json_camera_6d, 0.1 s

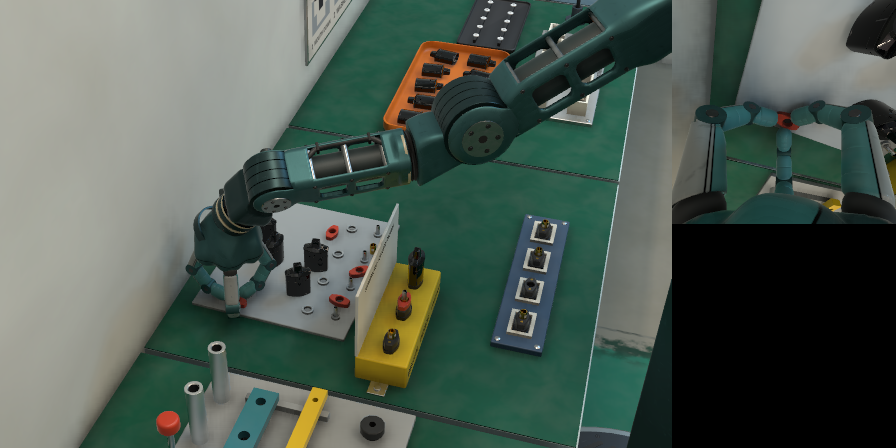R -145 111 1436, 0 79 61, 91 25 -32, 18, tips 0 -17 136, 16 9 137, -14 8 137. Base. Camera 979, 0 -79 -62
{"arm": {"position": [-0.145, 0.111, 1.436], "rotation": [0.412, -0.559, 0.719, 0.911, 0.253, -0.325], "gripper": 0.018, "thumb": [0.000, -0.017, 0.136], "index": [0.016, 0.009, 0.137], "middle": [-0.014, 0.008, 0.137]}, "base": [0.000, 0.000, 0.000]}

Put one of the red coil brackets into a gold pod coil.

{"arm": {"position": [-0.146, 0.106, 1.432], "rotation": [0.412, -0.559, 0.720, 0.911, 0.253, -0.325], "gripper": 0.003, "thumb": [0.000, -0.016, 0.135], "index": [0.012, 0.007, 0.134], "middle": [-0.010, 0.006, 0.134]}, "base": [0.000, 0.000, 0.001]}
